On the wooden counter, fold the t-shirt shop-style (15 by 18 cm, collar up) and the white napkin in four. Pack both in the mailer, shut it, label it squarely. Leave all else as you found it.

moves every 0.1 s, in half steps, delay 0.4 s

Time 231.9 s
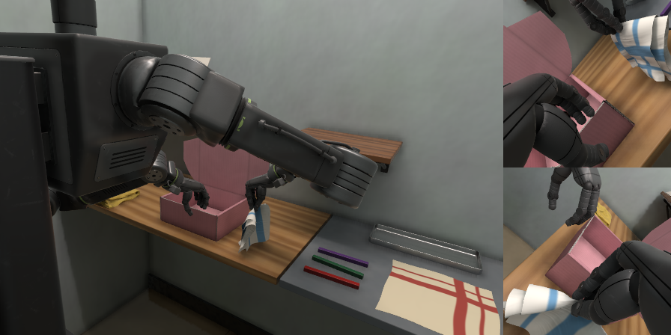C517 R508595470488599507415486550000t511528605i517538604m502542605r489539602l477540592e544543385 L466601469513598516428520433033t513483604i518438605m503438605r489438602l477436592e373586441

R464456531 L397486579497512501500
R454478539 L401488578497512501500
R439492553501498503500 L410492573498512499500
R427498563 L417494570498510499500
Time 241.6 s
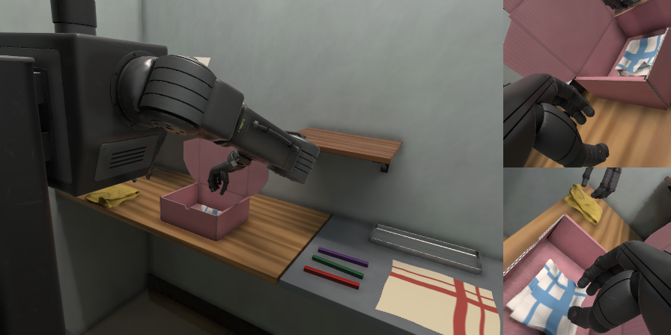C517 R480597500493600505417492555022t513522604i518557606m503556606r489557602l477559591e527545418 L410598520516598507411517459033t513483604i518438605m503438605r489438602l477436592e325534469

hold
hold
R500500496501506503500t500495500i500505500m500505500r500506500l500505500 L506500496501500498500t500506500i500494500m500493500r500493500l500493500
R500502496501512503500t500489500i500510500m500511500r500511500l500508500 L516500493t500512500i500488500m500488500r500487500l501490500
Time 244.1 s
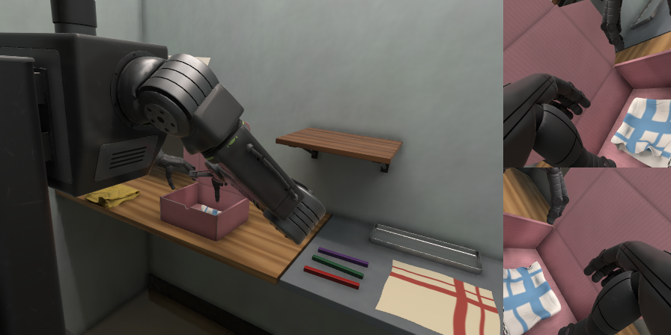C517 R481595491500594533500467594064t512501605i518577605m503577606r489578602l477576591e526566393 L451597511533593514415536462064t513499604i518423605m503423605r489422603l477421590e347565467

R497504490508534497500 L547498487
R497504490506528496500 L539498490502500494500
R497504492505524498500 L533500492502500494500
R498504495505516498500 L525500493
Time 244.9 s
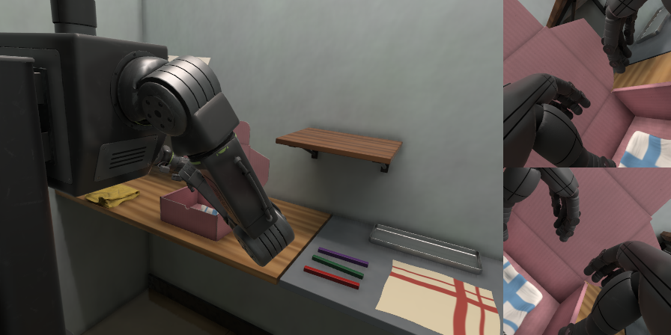C517 R481595488516590540534457584064t512501605i518577605m503577606r489578602l477576591e512577390 L467596508539590517417543464064t513499604i518423605m503423605r489422603l477421590e361574465

L499500497
hold
hold
hold
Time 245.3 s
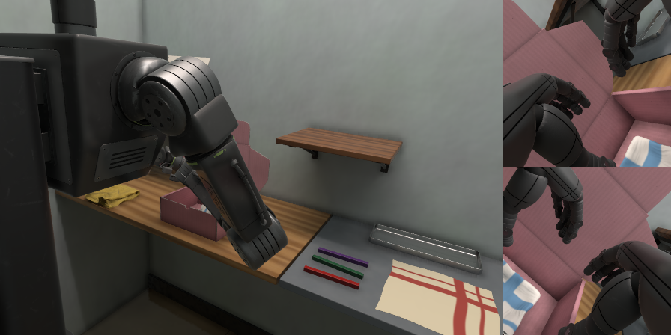C517 R481596488518590540537457582064t512501605i518577605m503577606r489578602l477576591e508579390 L468596507540590517418544464064t513499604i518423605m503423605r489422603l477421590e363575464

hold
hold
R498500499
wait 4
B500506506
B501517517
B501530531
B501541543
R492502503501500498500 B501551552
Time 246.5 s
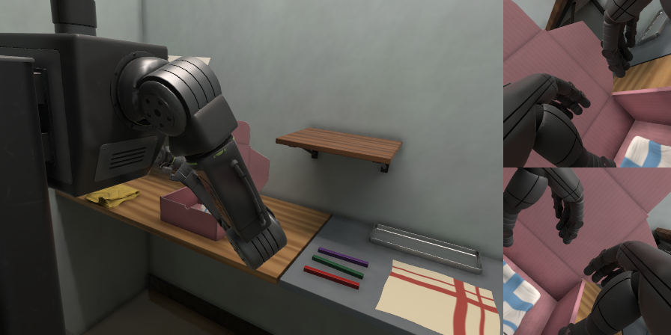C517 R481596488518590540537457582064t512501605i518577605m503577606r489578602l477576591e508579390 L468596507540590517418544464064t513499604i518423605m503423605r489422603l477421590e363575464

B501558559
B500562564
B500564566
B500563565
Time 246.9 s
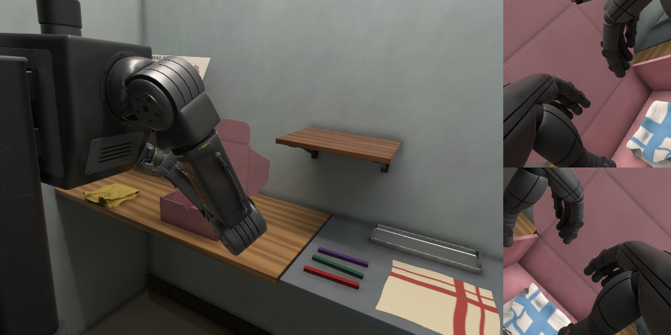C517 R460596500514590541529457585064t512501605i518577605m503577606r489578602l477576591e498579402 L445596518538590521421543456064t513499604i518423605m503423605r489422603l477421590e348575465

B500560562
B500553556
B501545547
B501535536
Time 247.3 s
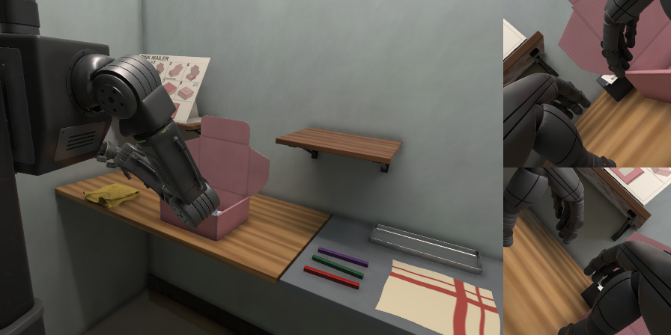C517 R415596518507590543513456589064t512501605i518577605m503577606r489578602l477576591e472579427 L398596533534590528431544443064t513499604i518423605m503423605r489422603l477421590e313575463

B501523524
B500511511
hold
hold
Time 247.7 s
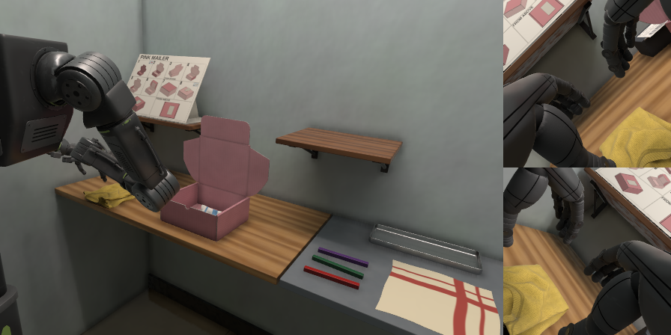C517 R376596526500590544499456590064t512501605i518577605m503577606r489578602l477576591e445579446 L357596538529590532440544433064t513499604i518423605m503423605r489422603l477421590e282575456

hold
L498502499
hold
hold
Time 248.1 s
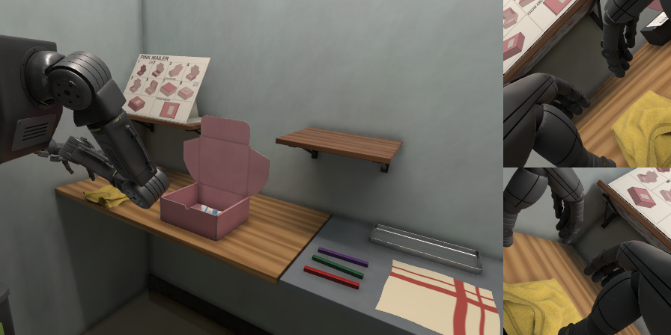C517 R369596526499590544497456590064t512501605i518577605m503577606r489578602l477576591e437579450 L349596538528590533442544431064t513499604i518423605m503423605r489422603l477421590e273575453

hold
hold
hold
R503512499504500500500 L500512500503500497500
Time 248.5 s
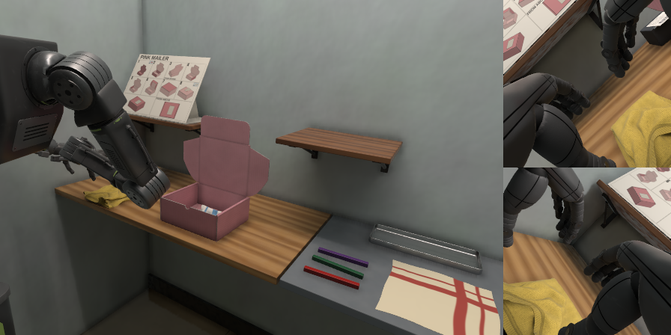C517 R369596526499590544497456590064t512501605i518577605m503577606r489578602l477576591e437579450 L349596538528590533442544431064t513499604i518423605m503423605r489422603l477421590e274575453

R505524498511500500500 L500524500507500494500
R510542497517500501500 L500542500513500488500
R510554497523500501500 L500554500519500486500
R512568496527500502500 L500566500522500483500
R514576497530500501500 L499574502525500480500
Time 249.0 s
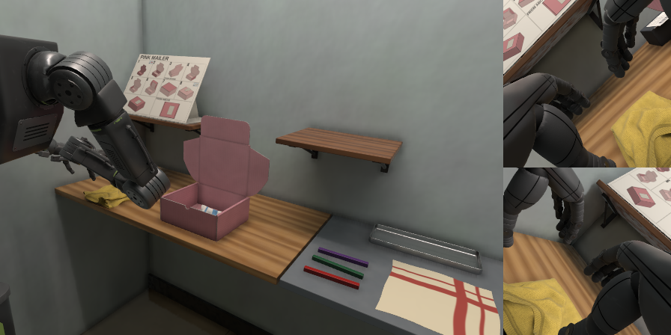C517 R369596526499590544497456590064t512501605i518577605m503577606r489578602l477576591e437579450 L349596538528590534442544431064t513499604i518423605m503423605r489422603l477421590e274575453

R515580495532500502500e499512465 L501578503525500480500
R515580495532500500500e494510474 L499580502525500480500
R513574495530500501500 L499574502523500481500
R512568496528500501500 L499566502520500482500
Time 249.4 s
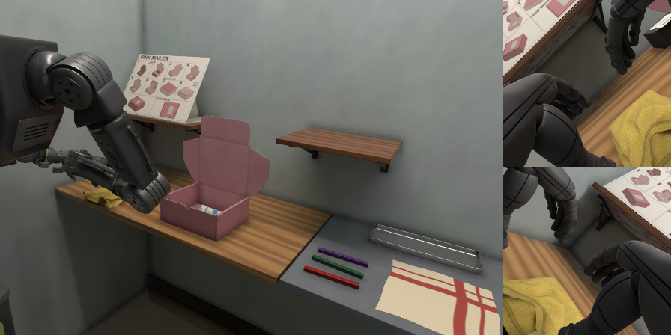C517 R371603527499585553497447584064t512501605i518577605m503577606r489578602l477576591e438581445 L350603539534585540445553435064t513499604i518423605m503423605r489422603l477421590e274576449

R510554497522498500500 L499550502517500485500
R506540496515498500500 L498538499513500490500
R503522497 L498522499
hold
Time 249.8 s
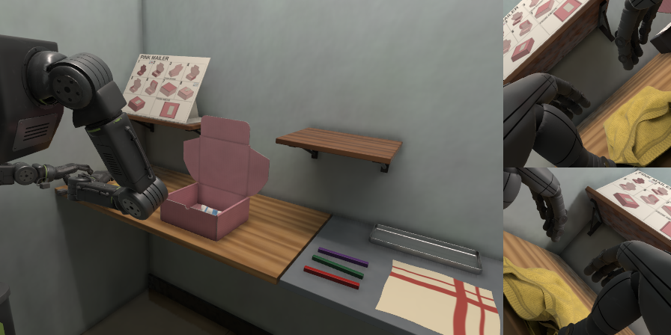C517 R373614527498574567498433574064t512501605i518577605m503577606r489578602l477576591e437582441 L350614539543575551452567443064t513499604i518423605m503423605r489422603l477421590e275577449

R501506498502500501500
hold
hold
hold
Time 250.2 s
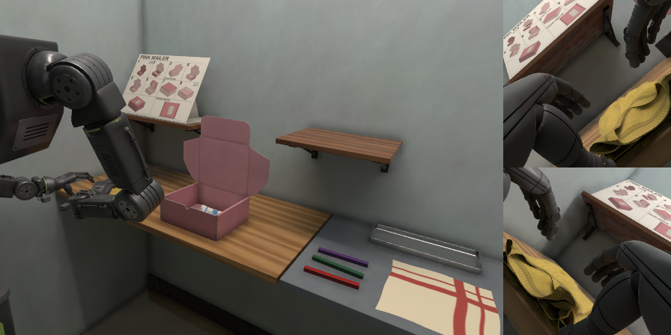C517 R374621527498567574498426567064t512501605i518577605m503577606r489578602l477576591e436583440 L350621540548567556456574449064t513499604i518423605m503423605r489422603l477421590e277577452

R500502500492500499500 L502506501497500501500
R499506502481500499500 L501512503494500504500
R498512506470500499500 L502518505491500507500
R499516508464500498500 L501522507489500511500
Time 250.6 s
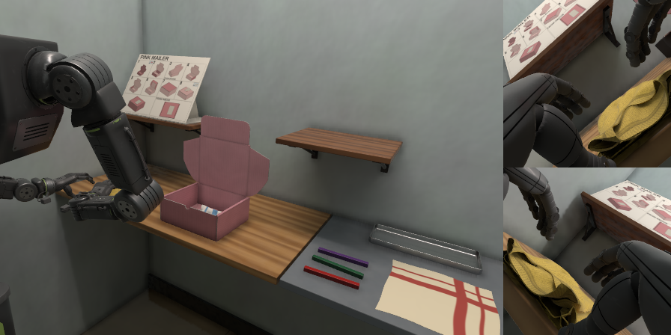C517 R374622527497567574498426567064t512501605i518577605m503577606r489578602l477576591e435583440 L350621540548567557457574449064t513499604i518423605m503423605r489422603l477421590e277577452

R497518507466500499500 L501524507490500509500
R498522506472500499500 L500528504491500507500
R498524504481500499500 L501530503493500506500
R500528500 L501532503
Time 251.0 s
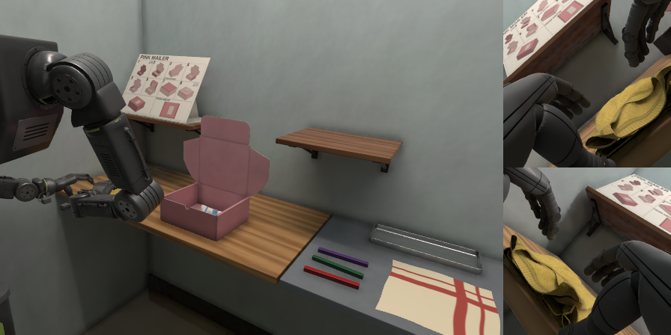C517 R374622527498572569498431572064t512501605i518577605m503577606r489578602l477576591e435583440 L350623540547569555455572447064t513499604i518423605m503423605r489422603l477421590e278577453

R500532500496500500500 L502534501
R501534498 L500534500
R501530498 L501530498
R501524498 L501522498
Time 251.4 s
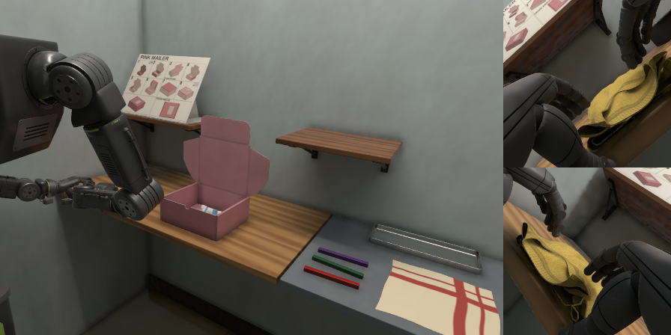C517 R374626528498582557497443582064t512501605i518577605m503577606r489578602l477576591e435583441 L350627541544574551453568444064t513499604i518423605m503423605r489422603l477421590e279577455

L500514500
hold
hold
hold
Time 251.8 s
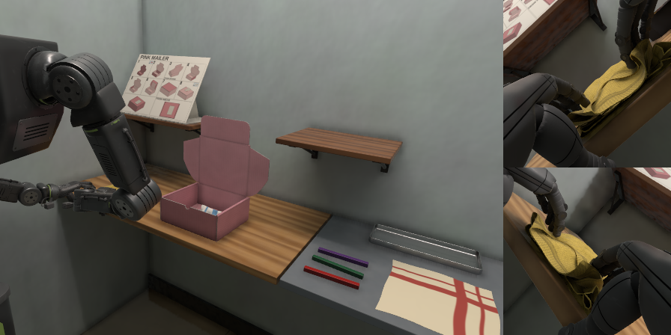C517 R374631528498584555497445584064t512501605i518577605m503577606r489578602l477576591e433583441 L350632542543575551452567443064t513499604i518423605m503423605r489422603l477421590e281577456

hold
hold
Rm500500499
hold
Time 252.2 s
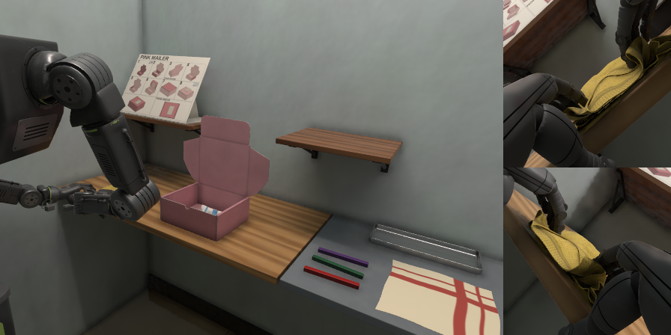C517 R374632528498584555497445584064t512501605i518577605m503578605r489578602l477576591e432584441 L350633542543575551452567443064t513499604i518422605m503423605r489422603l477421590e282577457

Li500500501
hold
hold
Rm500500501
Li500501500
hold
hold
hold
Li500501499
hold
hold
Rm500499499
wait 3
Rm500500501 Li499500501
hold
hold
Li500501500
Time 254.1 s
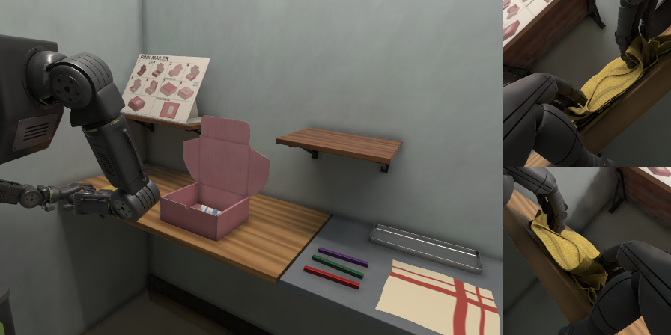C517 R374632528498584555497445584064t512501605i518577605m503578605r489578602l477576591e433584441 L350633542543575551452567443064t513499604i517422605m503423605r489422603l477421590e282577457

hold
hold
hold
Li501501500
Rm500500499
hold
hold
hold
Rm500500501
hold
hold
hold
Li499500500
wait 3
Li501500500
Rm500500499
hold
hold
R498504499503500499500t500501500i500498500m500499500r500499500l500498501 L500502496503500499500t500497500i500502500m500501500l500503501
R496504498504500500500t500507500i500492500m500493501r500493500l500491501 Lt500491500i500507500m500507500r500505500l500510502
R493504495506500500500t500512500i500487500m500488501r500488500l500492501 L499502493503500497500t500487500i500512500m500512500r500511500
R492502493508500501500t500512500i500494500m500488500r500489500l500494500 L497500492504500495500t500494500i500512500m500511500r500511500l500506500
R492502493513500501500t500504500i500495500m500495500r500495500l500497500 L497500490507500494500t500495500i500505500m500505500r500504499l500504500
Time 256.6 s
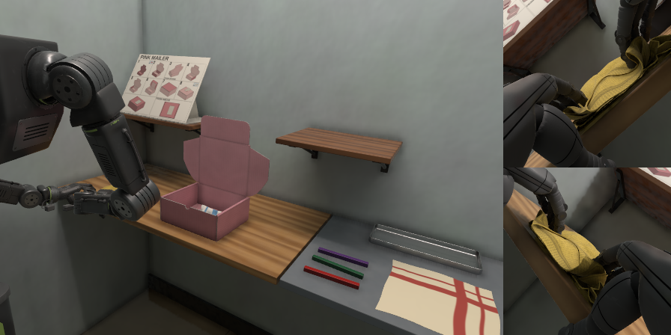C517 R374632528498584555497445584064t512501605i518577605m503578605r489578602l477576591e433584441 L350633542543575551452567443064t513499604i518422605m503423605r489422603l477421590e282577457

R490504492517500501500t500503500i500496500m500495500r500497500 L496502490509500493500t500497500i500505500m500504500r500504499l500503500
R490506492519500501500t500504499m500498499r500495500l500497500 L496502490510500491500i500502500m500502500r500505500l500504500
R491506490523500501500t501519497i500490499m500494499l500497500 L495502487513500488500t501484498i499510499m500506499r500506500l500504500
R491506490525500502500t500502500i500498500m500499500r500498500l500499500 L495504487519500484500t500499501i500504500m500502500r500501500l501500500
